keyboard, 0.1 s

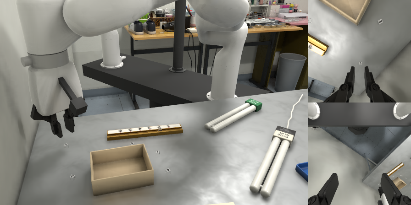R -122 72 919, 0 100 0, 78 0 -63, 89. L -214 318 501, 0 100 0, -70 0 -71, 22. Camera 1207, 0 46 89, 100 0 0

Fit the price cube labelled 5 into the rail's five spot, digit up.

-
